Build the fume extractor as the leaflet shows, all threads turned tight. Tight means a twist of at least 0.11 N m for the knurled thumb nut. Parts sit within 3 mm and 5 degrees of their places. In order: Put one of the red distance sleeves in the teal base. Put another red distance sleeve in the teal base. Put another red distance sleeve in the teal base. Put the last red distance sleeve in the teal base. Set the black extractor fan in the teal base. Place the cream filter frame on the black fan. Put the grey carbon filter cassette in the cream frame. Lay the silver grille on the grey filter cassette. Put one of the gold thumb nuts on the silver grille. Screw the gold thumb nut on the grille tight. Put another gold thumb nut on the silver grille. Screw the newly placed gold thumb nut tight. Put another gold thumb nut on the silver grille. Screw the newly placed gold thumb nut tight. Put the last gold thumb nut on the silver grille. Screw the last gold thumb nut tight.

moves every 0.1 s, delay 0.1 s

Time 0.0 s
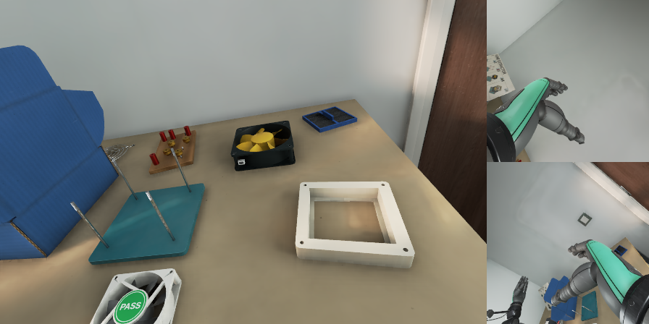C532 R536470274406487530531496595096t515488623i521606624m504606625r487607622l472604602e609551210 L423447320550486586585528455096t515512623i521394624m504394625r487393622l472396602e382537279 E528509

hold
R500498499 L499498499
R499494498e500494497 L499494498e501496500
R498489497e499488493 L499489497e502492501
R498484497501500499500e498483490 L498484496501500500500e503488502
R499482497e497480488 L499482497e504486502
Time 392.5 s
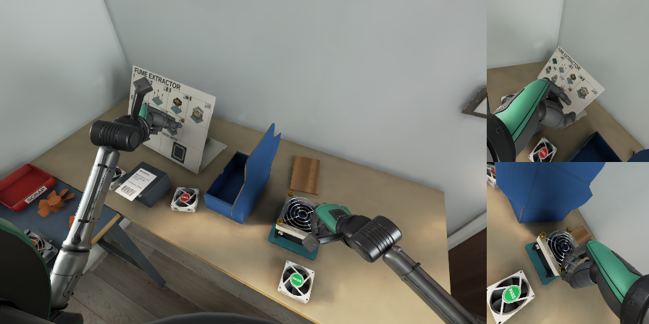C548 R546646317501600499476501597004t515538624i524556626m506556626r490540566l479539559e597591222 L451602377557564551567500426007t515469624i515437625m507456575r490460566l479461560e425603256 E515548

R502498502500448502500
R502498502500449502500
R501499502500448501500
R500499502500443501500
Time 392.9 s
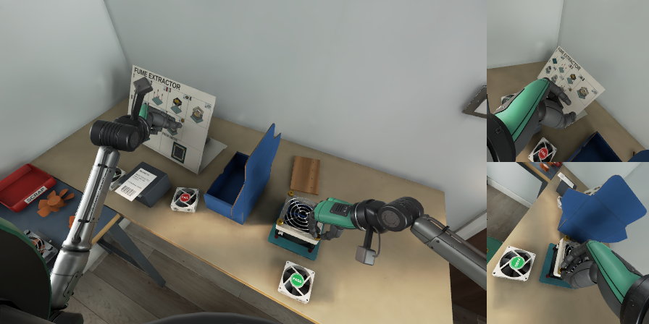C548 R547645317501600499417501555004t515538624i524556626m506556626r490540566l479539559e606580234 L451602377557564551567500426007t515469624i515437625m507456575r490460566l479461560e425603256 E515548

R499501502500439501500
R499505502500437501500
R500508501500459500500
R500507500500505500500
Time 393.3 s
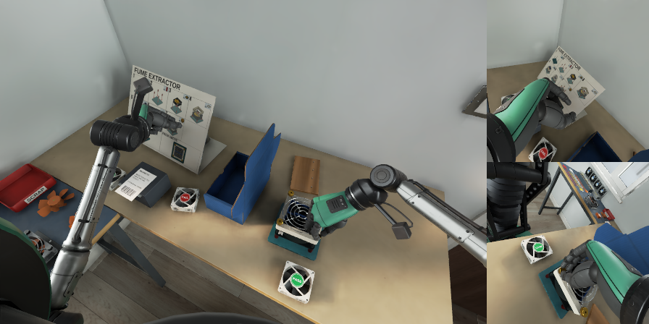C548 R547646318499600501403499476004t515538624i524556626m506556626r490540566l479539559e597579252 L451602377557564551567500426007t515469624i515437625m507456575r490460566l479461560e425603256 E515548

R501506498499544499500
R502506497499561499500
R502506498499563500500m500503502
R501506498500561500500e503517448
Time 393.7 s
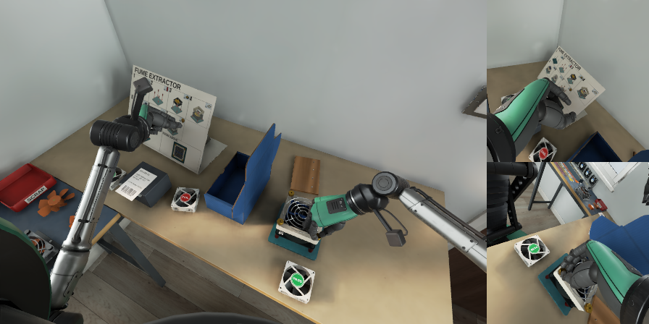C548 R546647318500600500401500512003t515538624i524556625m506555624r490540566l479539559e602581244 L452602377557564551567500426007t515469624i515437625m507456575r490460566l479461560e426603256 E515548

R501506499500559500500t500500501e483532447
R502506499499558500500e470536453
R503506499499559500500e461534462
R502506499499561499500m500501502
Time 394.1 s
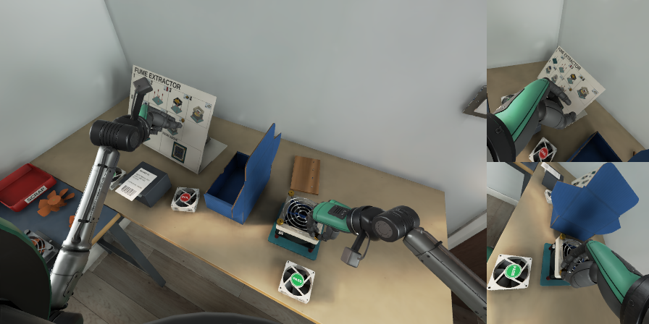C548 R546647318499600500442499581004t514538625i524556625m506557624r490540566l479539559e598590224 L452602377557564551567500426007t515469624i515437625m507456575r490460566l479461560e426603256 E515548

R503506499499563499500t502499500m499501502
R502505499499565500500m499499501
R501505499499565499500t502498500m500498500e433520506
R499504500499565499500m500497500e458509528
